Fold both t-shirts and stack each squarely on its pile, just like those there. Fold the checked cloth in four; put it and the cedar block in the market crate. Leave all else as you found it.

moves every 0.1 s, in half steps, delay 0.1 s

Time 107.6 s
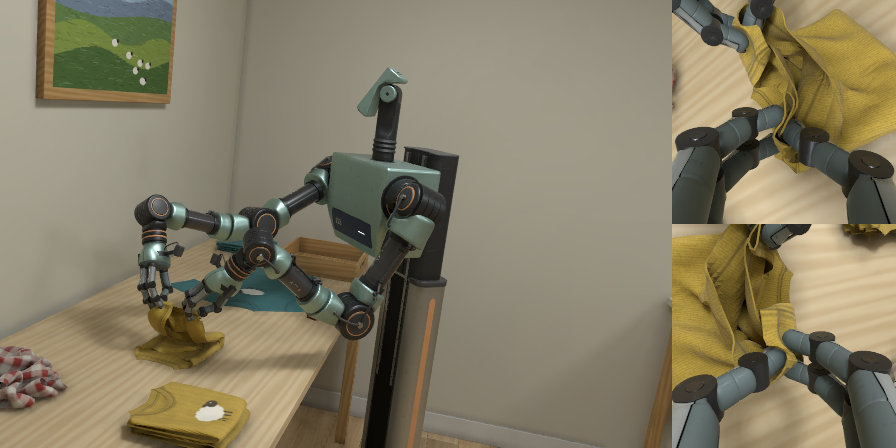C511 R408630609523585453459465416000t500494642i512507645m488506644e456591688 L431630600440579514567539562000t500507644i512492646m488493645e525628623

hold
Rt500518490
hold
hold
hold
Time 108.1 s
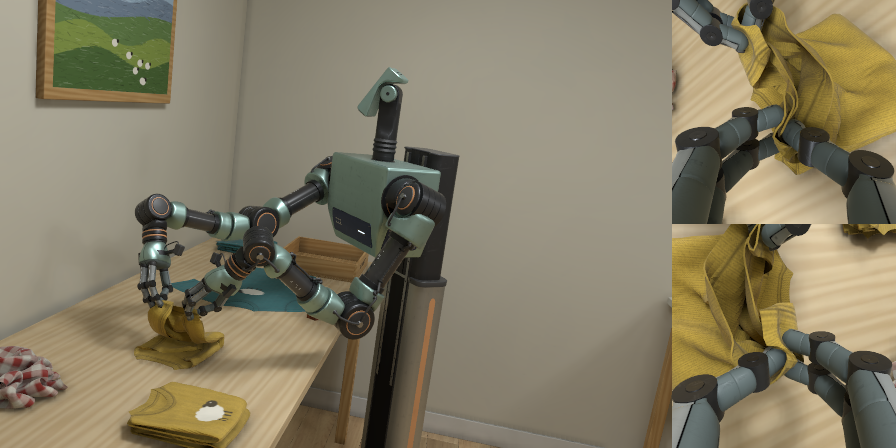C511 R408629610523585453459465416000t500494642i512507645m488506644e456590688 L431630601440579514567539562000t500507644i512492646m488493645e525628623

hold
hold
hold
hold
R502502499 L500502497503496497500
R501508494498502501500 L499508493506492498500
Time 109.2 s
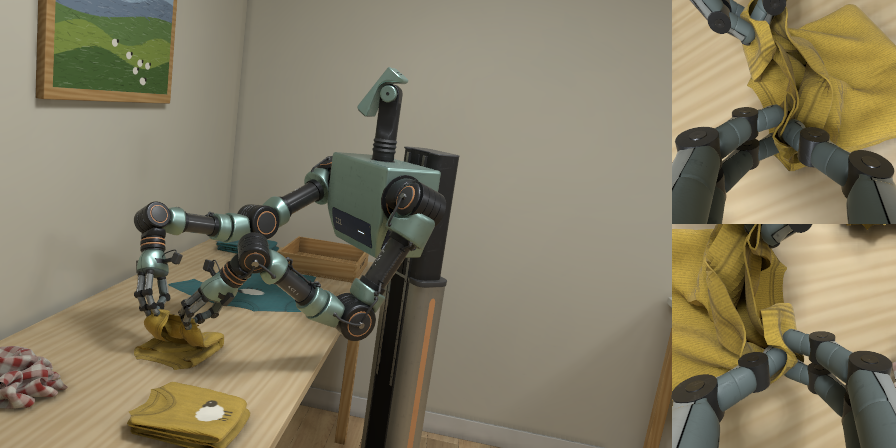C511 R407634606521585452458463417000t500494642i512507645m488506644e456589687 L431635597443581515561529574000t500507644i512492646m488493645e525627619

R498532488495504504500 L500532487518478490500
R500532490497504505500 L501534489518478490500
R501532492497504505500 L500532490516480492500
R502536493 L499534493515480490500
R501534494497502503500 L501532494514480491500
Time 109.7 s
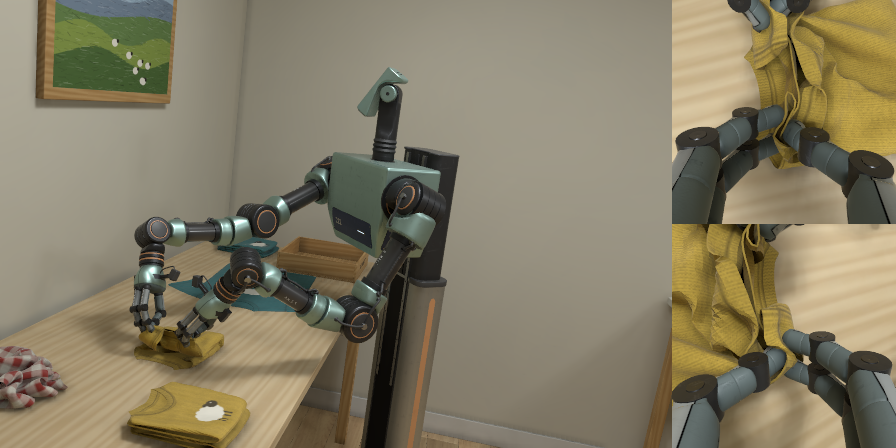C511 R406644602515584448456459420000t500494642i512507645m488506644e455587687 L430644593448583518546509588000t500507644i512492646m488493645e527627615

R500524497497502503500 L501526494512484493500
R503516500497502503500 L502518499509490495500
R503506503500502503500 Li500507497
L501500502
hold
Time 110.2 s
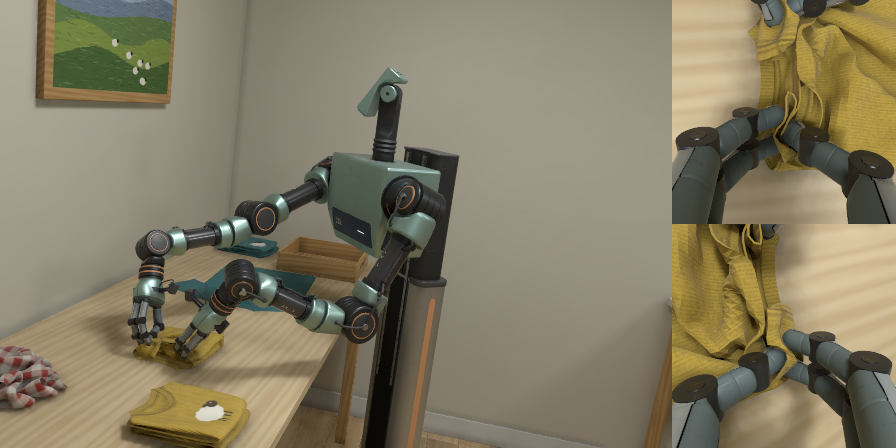C511 R405650601513584447456457421000t500494642i512507645m488506644e455586686 L430650592450584520537500593000t500507644i512492646m488493645e527627614

L501498502
hold
hold
hold
L503496503
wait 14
R504496502497500500500t500516491i500485493m500487494
Rt500511495i500490496m500492497 L500498500498498501500t500495498i500505499m500504499
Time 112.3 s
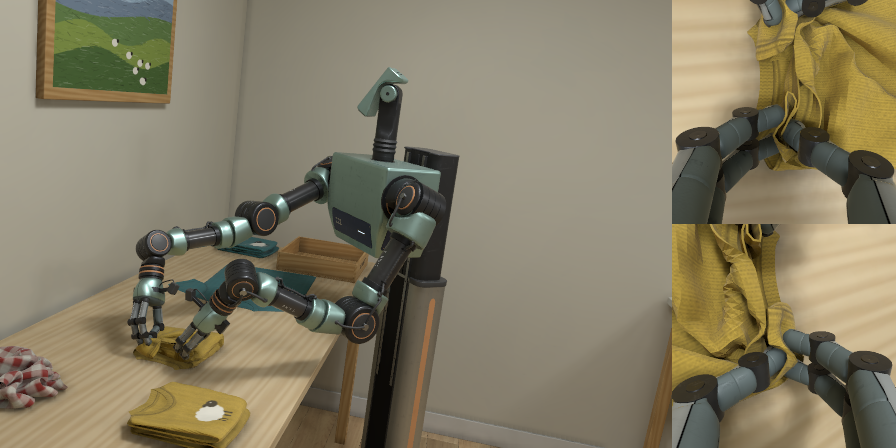C511 R405650601513584447456457421000t500494642i512507645m488506644e455586686 L430650593450584520537500593000t500507644i512492646m488493645e527627614

R503498503498500501500t500509496i500491496m500493497 Lt500502500i500499500m500498500
R501496502497500503500t500505498i500495498m500497499 L499498498496500501500t500507501i500495501m500494501
R502496499t500497501i500502500m500504501 L500498497t500507501i500494500m500494501
R503496497497500503500t500490503i500508501m500509502 L499496496496500501500t500509501i500492500m500493501
R502494496497500503500m500509502 L498496491496498501500t500505501
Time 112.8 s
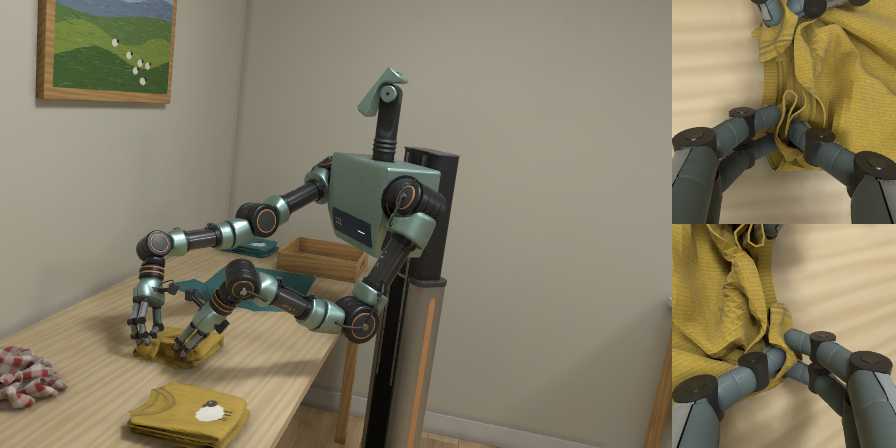C511 R405650600512583445456455422000t500492643i512509646m488508645e455587687 L430650592449584518537503593009t500514645i512488646m488488646e527627615

R502496493496500501500t500488502i500510501m500511502 L497496490494498502500t500506500i500494500m500494500
R499494493494500502500t500495500i500504500m500505500 L497498490493500501500t500504500m500495500
R501496494493500503500t500493500i500507500m500507500 L497498490491500502500t500505500i500495500m500494500
R502498493491500505500t500497500i500503500m500503500 L496496488491500502500t500504500i500496500
R501496486488500507500t500495500i500505500m500505500 L495496484490500503500t500503500i500496500m500496500
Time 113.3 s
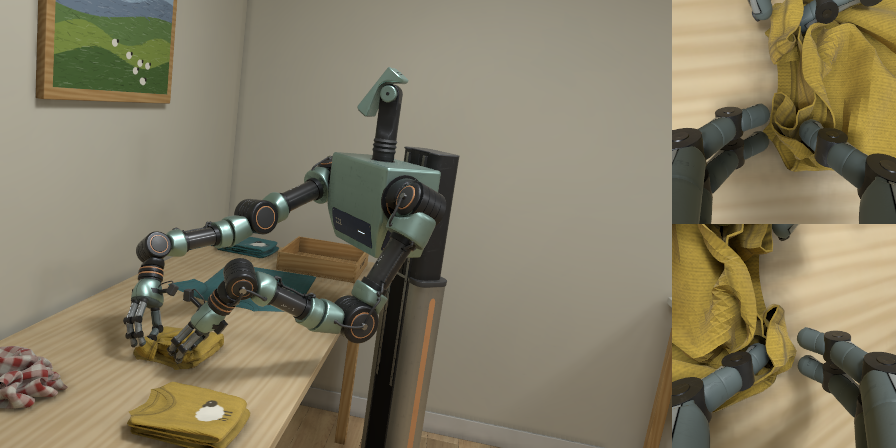C511 R404649598511581442457451424021t500480645i512518647m488518646e455585686 L429649589448585513536508593023t500521645i512481646m488480647e526627615

R500496482486500509500t500495500i500504500m500504500 L494496479488502504500t500503500i500497500m500497500
R498496478485500510500t500495500 L493498475487502506500
R498496478484500508500t500496500i500503500m500503500 L493498472487504506500t500502500i500498500m500498500
R497496484487500506500t500497500 L494496479487504506500
R498492491489502506500 L497494487487506506500t500501500i500498500
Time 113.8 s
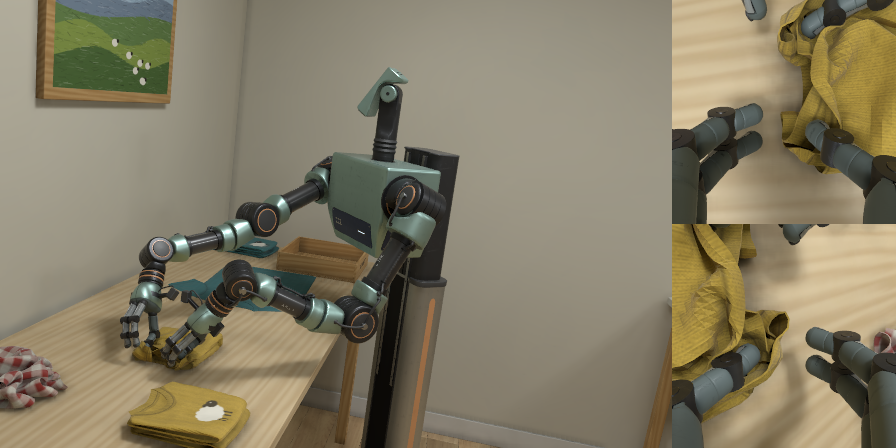C511 R403649591505573431461438432035t500472645i512525647m488525647e455584686 L426649582445583504537520591032t500525645i512476646m488476647e526626613

R499486498 L502488496489508506500t500501500m500499500
R504480505498500501500t500501500 L506478501491508505500
R501466507502500499500 L508468504491508505500
R503464510503500497500 L509464505493508503500t500501500m500499500
R503460510503500497500t500501500 L511462504494508502500
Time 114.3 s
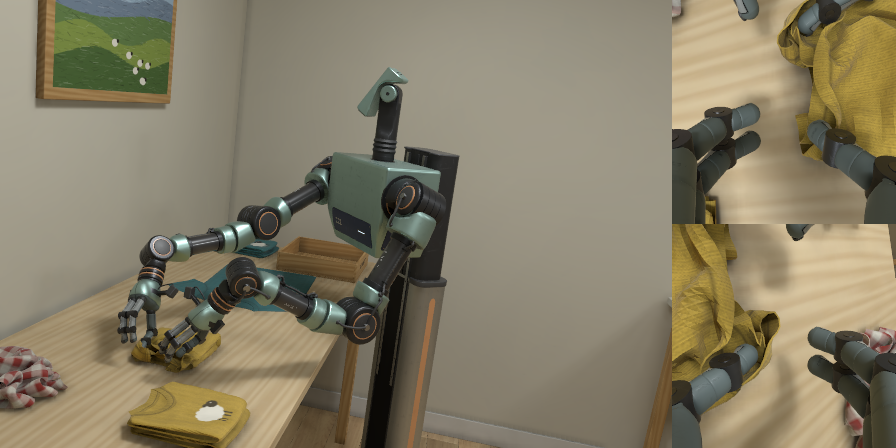C511 R402645591504571430462436433036t500472645i512525647m488525647e457590686 L427645581441581501542529586035t500526645i512475646m488475647e528627613

R504466512503500497500 L511464504494508502500
R503472510 L509472505
R502480509 L507482505497504503500
R502488506 L503488503498502501500
hold
